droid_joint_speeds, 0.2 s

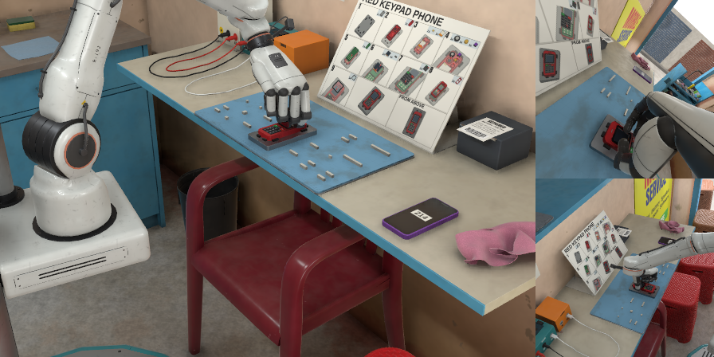R joints -23 23 98 -63 88 94, 603 90 32, 0 0 -100, 15 -99 0, 4, tips 24 48 154, 26 85 155, 9 62 106, -14 57 94, -31 56 84. Torso joints 449. Base. Camera -131 -1332 791, 37 79 -49, 90 -44 -2

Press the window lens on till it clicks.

[0.01, 0.04, 0.01, 0.01, -0.06, 0.05, 0.97, 0.000, 0.000, 0.000, -0.004, 0.002, 0.005, 0.000, 0.000, 0.000, 0.000, 0.000, 0.000, 0.000, 0.000, 0.000, -0.001, 0.000, 0.000, 0.00]
